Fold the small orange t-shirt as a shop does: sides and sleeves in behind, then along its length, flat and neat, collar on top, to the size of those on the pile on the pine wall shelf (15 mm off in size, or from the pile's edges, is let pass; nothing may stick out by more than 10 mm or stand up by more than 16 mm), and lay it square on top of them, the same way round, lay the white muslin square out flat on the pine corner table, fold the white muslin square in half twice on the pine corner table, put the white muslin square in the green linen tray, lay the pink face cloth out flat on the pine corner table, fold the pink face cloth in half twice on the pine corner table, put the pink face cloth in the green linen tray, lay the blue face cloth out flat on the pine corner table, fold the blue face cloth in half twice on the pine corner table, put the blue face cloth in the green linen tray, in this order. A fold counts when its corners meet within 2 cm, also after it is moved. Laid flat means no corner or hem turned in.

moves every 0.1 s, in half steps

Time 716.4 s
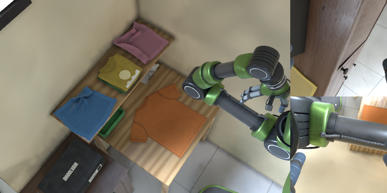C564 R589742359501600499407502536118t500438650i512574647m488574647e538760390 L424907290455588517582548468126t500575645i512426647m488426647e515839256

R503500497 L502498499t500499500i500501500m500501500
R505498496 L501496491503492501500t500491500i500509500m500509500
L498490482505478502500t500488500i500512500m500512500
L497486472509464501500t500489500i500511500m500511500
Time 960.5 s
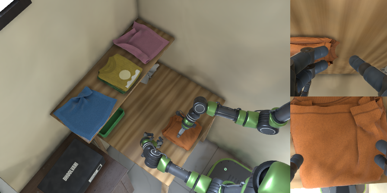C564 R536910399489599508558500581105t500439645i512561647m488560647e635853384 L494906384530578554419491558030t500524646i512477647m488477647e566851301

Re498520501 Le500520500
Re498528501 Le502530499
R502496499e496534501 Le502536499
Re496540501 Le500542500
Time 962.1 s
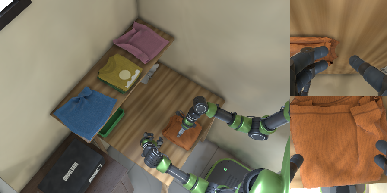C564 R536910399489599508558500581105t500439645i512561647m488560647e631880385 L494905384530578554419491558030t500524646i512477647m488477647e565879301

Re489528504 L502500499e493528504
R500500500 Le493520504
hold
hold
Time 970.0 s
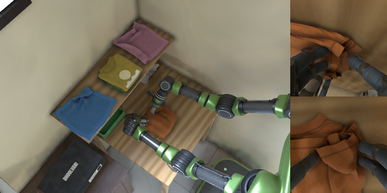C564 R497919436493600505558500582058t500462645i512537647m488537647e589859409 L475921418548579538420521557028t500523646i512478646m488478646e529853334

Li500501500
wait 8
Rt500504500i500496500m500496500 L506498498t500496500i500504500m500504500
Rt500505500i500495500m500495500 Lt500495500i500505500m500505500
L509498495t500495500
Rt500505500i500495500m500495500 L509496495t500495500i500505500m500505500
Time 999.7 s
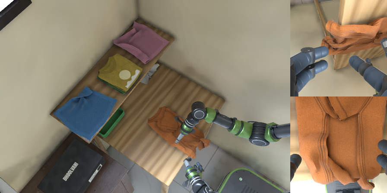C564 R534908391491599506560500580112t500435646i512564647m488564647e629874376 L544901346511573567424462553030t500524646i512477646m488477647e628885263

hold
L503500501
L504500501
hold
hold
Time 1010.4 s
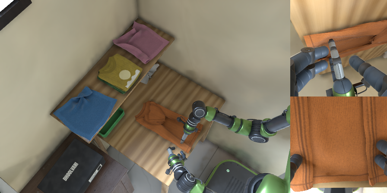C564 R541921395496600503552500585105t500438646i512561647m488560647e633884383 L523901362511573567424462553030t500524646i512477646m488477647e606885279

Rt500511500i500489500m500488500
Rt500511500i500489500m500488500
Rt500511500i500489500m500490500
Rt500504500i500496500m500495500
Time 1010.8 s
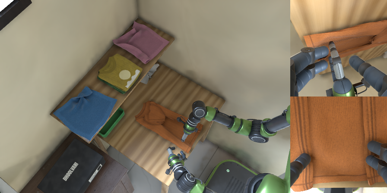C564 R541921395496600503552500585079t500451646i512548647m488547647e633884383 L523901362511573567424462553030t500524646i512477646m488477647e606885279

Rt500504500i500496500m500496500
Rt500505500i500496500m500496500
Rt500518498i500487499m500486499
Rt500529494i500478497m500478497
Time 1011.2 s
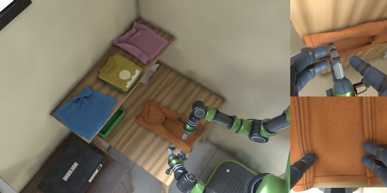C564 R541921395496600503552500585061t500462645i512540647m488538646e633884383 L523901362511573567424462553030t500524646i512477646m488477647e606885279

Rt500525495i500480497m500480497
R500498500t500488501i500508500m500509500
Rm500517502
Ri500516502
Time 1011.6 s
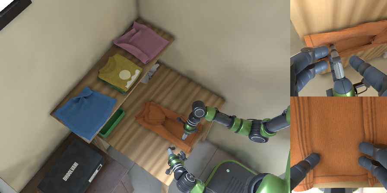C564 R540921395496600503552500585062t500460645i512540646m488539646e632884383 L523901362511573567424462553030t500524646i512477646m488477647e606885279

hold
hold
hold
R502490499t500498500i500502500m500502500
R500482500t500490500i500510500m500510500
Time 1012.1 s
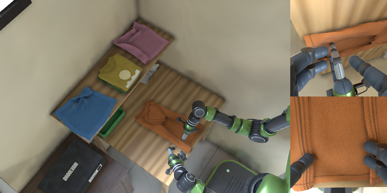C564 R540921395496600503552500585073t500454645i512544647m488544647e632884383 L523901362511573567424462553030t500524646i512477646m488477647e606885279

R499472503501500502500t500482500i500518500m500518500
R495466504503500503500t500478500i500524500m500524500
R492460507504500505500t500482500
R486454509507500508500i500511499m500511499
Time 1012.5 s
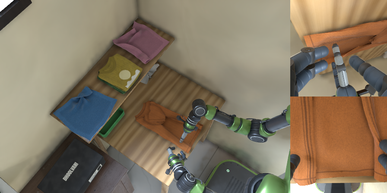C564 R539916396494600504552500585120t500431646i512568647m488568647e631884383 L523901362511573567424462553030t500524646i512477646m488477647e606885279

R479448513508500512500t500495500
R476446517509500514500
R473442520511500515500i500501500m500501500
R475444519511500515500
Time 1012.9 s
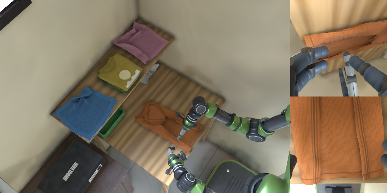C564 R535907399487599509552499585125t500428646i512570647m488570646e629883384 L523901362511573567424462553030t500524646i512477646m488477647e606885279

R481458513
hold
hold
hold
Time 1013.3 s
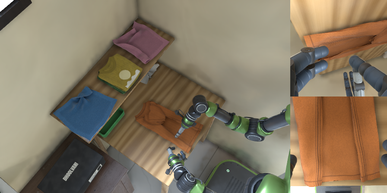C564 R533903400483598512552499585125t500428646i512570647m488571646e627882385 L523901362511573567424462553030t500524646i512477646m488477647e606885279

hold
hold
R509512495496500495500t500497500i500504500m500503500
R518526492492500490500
R525540487489500485500t500497500i500503500
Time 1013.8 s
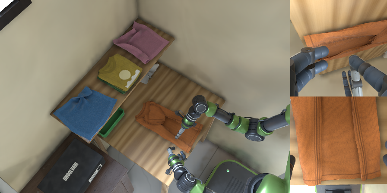C564 R534906399486599510552499585126t500426646i512574646m488574646e627882385 L523901362511573567424462553030t500524646i512477646m488477647e606885279

R527544487489500485500
R526544485489500485500
R523542486491500486500
R520538489492500488500
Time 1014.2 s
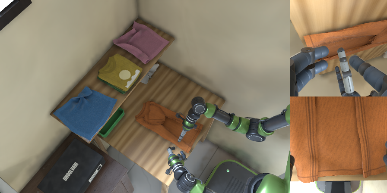C564 R538913397494600504552499585126t500425646i512574647m488574646e629883384 L523901362511573567424462553030t500524646i512477646m488477647e606885279

R514534491
R511530494496500495500
R509526495
R507524496
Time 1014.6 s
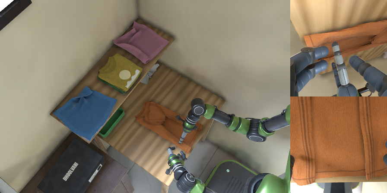C564 R540918396497600502552500585126t500425646i512574647m488574646e630883384 L523901362511573567424462553030t500524646i512477646m488477647e606885279

R505524496
R505524496
R503524497
hold
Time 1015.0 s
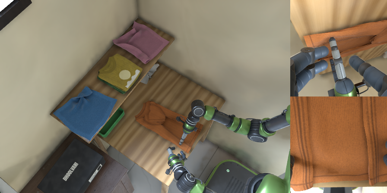C564 R540921396497600502552500585126t500425646i512574647m488574646e631884384 L523901362511573567424462553030t500524646i512477646m488477647e606885279

hold
hold
R502500499
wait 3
Rt500509500i500491500m500491500
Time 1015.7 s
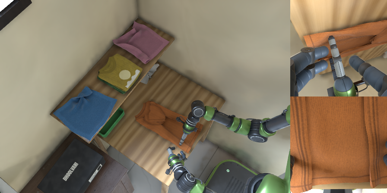C564 R540922395497600502552500585126t500425646i512574647m488574646e631884383 L523901362511573567424462553030t500524646i512477646m488477647e606885279

Rt500512500i500488500m500487500
R501498497t500511500i500489500m500488500
Rt500508500i500494500m500498500
Rt500513502i500490502m500490502
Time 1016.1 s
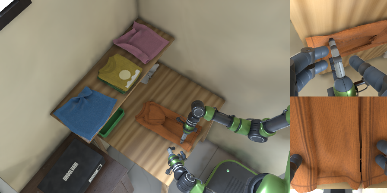C564 R540922395497600502552500585108t500437646i512562647m488562647e631884383 L523901362511573567424462553030t500524646i512477646m488477647e606885279

R502500499t500527502i500479502m500478502
Rt500537498i500470500m500468500
hold
Rt500521494i500480496m500479496
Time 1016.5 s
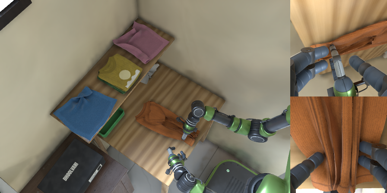C564 R540922395497600502552500585044t500473645i512535648m488533647e631884383 L523901362511573567424462553030t500524646i512477646m488477647e606885279

Rt500518494i500479495m500478495
Rt500508497i500486497m500486497
R499498498t500502500i500493499m500493499
Rt500497502i500498501m500498501
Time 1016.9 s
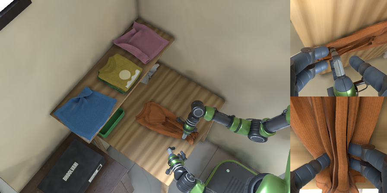C564 R540922395497600502552500585020t500482642i512520644m488518644e632884383 L523901362511573567424462553030t500524646i512477646m488477647e606885279

Rt500497503i500500502m500501502
R501498497t500497502i500501501
hold
Rt500499501i500500501
Rt500499501
R502500499
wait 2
Rt500496502i500504501m500504502
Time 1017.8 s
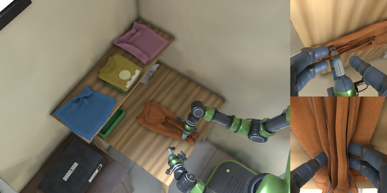C564 R540922395497600502552500585025t500478645i512520647m488519646e631884383 L523901362511573567424462553030t500524646i512477646m488477647e606885279

Rt500477505i500523504m500523505
Rt500459503i500542502m500542503
Rt500456499i500546499m500547499
Rt500459493i500541493m500544493
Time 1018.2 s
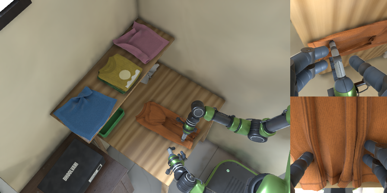C564 R540922395497600502552500585091t500445650i512554651m488552651e631884383 L523901361511573567424462553030t500524646i512477646m488477647e606884279

Rt500471491i500530491m500532491
Rt500480492i500511496m500522491
Rt500496498i500499500m500503499
Rt500506503i500493503m500493503
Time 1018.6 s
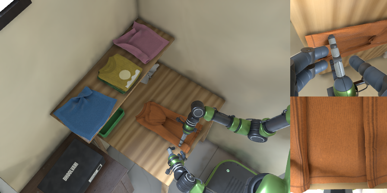C564 R540922395498600502552500585126t500416641i512578644m488583642e631884383 L523901362511573567424462553030t500524646i512477646m488477647e606885279

Rt500514506i500491504m500487506
Rt500517507i500490504m500486506
Ri500491503m500489504
Rm500493502
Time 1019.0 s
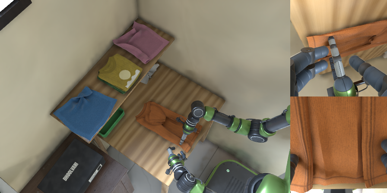C564 R540922395497600502552500585119t500432648i512568648m488569648e631884383 L523901362511573567424462553030t500524646i512477646m488477647e606885279

Rt500503501i500498501m500497501
Rt500501500
Rt500499499i500502499m500501499
Rm500501499
Rt500498499i500502499m500502499
hold
Rt500498499i500502499
Rt500498499m500501499
Rt500498499i500502499m500501499
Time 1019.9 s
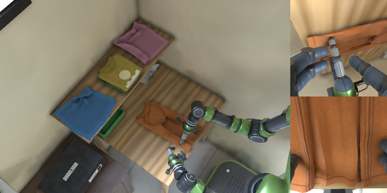C564 R540922395497600502552500585121t500431647i512568648m488569648e631884383 L523901362511573567424462553030t500524646i512477646m488477647e606885279

hold
hold
Rm500501500
hold
hold
hold
Rt500499500
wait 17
R502492499
R502486499
R502480499
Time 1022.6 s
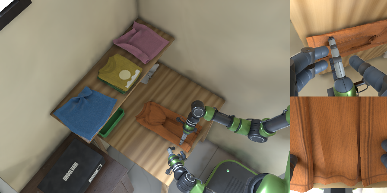C564 R540922395497600502552500585124t500429646i512569647m488570647e631884383 L523901362511573567424462553030t500524646i512477646m488477647e606885279

R502476499
R500474500501500502500t500498499i500503499m500502499
R497470503503500503500
R490464508504500507500
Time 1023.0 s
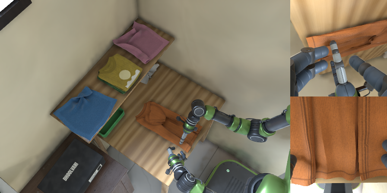C564 R540918395497600502552500585126t500428646i512571647m488571647e631883384 L523901362511573567424462553030t500524646i512477646m488477647e606885279

R485456511508500510500m500501500
R480450515509500514500
R476444517511500515500
R475442519512500517500
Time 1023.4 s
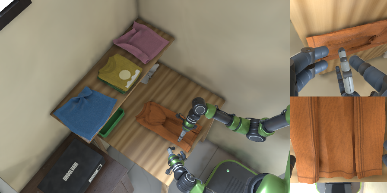C564 R537911397490599507552499585126t500427645i512572646m488572646e629883384 L523901362511573567424462553030t500524646i512477646m488477647e606885279

R475444519511500515500
R483458512508500512500
R492476507
hold
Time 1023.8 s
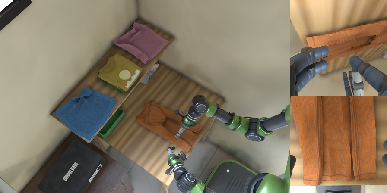C564 R533904400484598512552499585126t500427645i512572646m488572646e627882385 L523901362511573567424462553030t500524646i512477646m488477647e606885279

hold
hold
hold
R511514494494500496500
R519530487489498491500
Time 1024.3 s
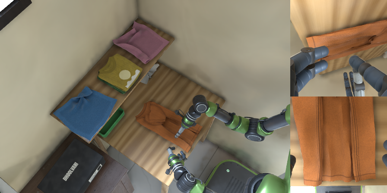C564 R533904400484598511552499585126t500427645i512572646m488572646e627882385 L523901362511573567424462553030t500524646i512477646m488477647e606885279

R526544483483498489500
R530550481481498487500
R532552481478500486500
R530550481480500486500
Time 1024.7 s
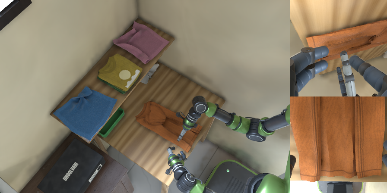C564 R537911397490599502552503585126t500427645i512572646m488572647e630883385 L523901362511573567424462553030t500524646i512477646m488477647e606885279

R523542486484500491500
R514532491492500494500
R509526495
R505522496
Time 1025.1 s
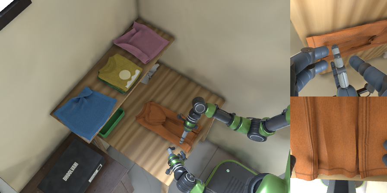C564 R540917395495600495552507585126t500427645i512572646m488572647e631883384 L523901362511573567424462553030t500524646i512477646m488477647e606885279

R503520497
R503518497
R503514497
R501508497
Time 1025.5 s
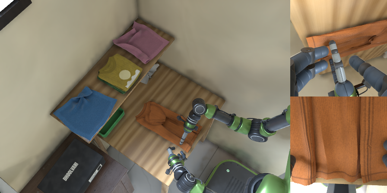C564 R540920395495600495552507585126t500427645i512572646m488572647e632884384 L523901362511573567424462553030t500524646i512477646m488477647e606885279

R498502494
R495500491
R494498487
R493498485
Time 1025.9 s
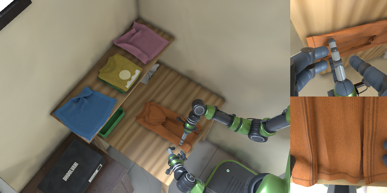C564 R540921394495600495552507585126t500427645i512572646m488572647e632884384 L523901362511573567424462553030t500524646i512477646m488477647e606885279

R492498484
R492498484
R494492489
R497484492
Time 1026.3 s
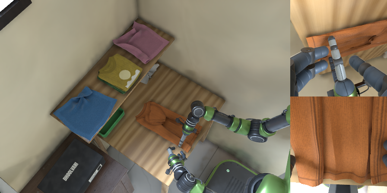C564 R538920391495600495552507585126t500427645i512572646m488572647e631884383 L523901362511573567424462553030t500524646i512477646m488477647e606885279

R501478497
R502478499
R504480505507500496500
R506484511514500491500
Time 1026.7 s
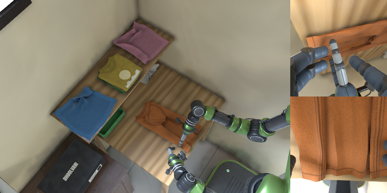C564 R538917391495600496552506585126t500427645i512572646m488572647e630883384 L523901362511573567424462553030t500524646i512477646m488477647e606885279

R507486515521500487500
R508490516522500484500
R506498513
R506508506
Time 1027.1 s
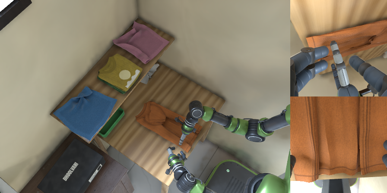C564 R539916394502600506552493585126t500427645i512572646m488572647e627882383 L523901362511573567424462553030t500524646i512477646m488477647e606885279

R505516502
R506518500
R504520499
R504520499
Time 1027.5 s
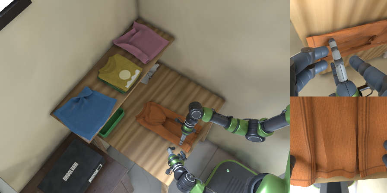C564 R540919394504600508552492585126t500427645i512572646m488572647e628883383 L523901362511573567424462553030t500524646i512477646m488477647e606885279

hold
hold
R505502502
R507500508
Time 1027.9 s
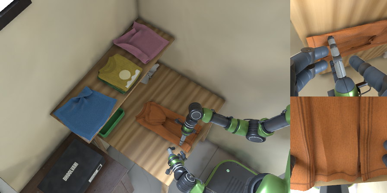C564 R540921394504600508552492585126t500427645i512572646m488572647e628883383 L523901362511573567424462553030t500524646i512477646m488477647e606885279

R510498511
R511498513
R511498513
R511500513
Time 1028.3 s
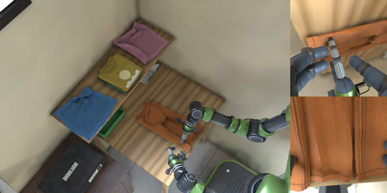C564 R541921396503600508552492585126t500427645i512572646m488572647e629883383 L523901362511573567424462553030t500524646i512477646m488477647e606885279

R511500513
R511498513
R508490510
R504482507
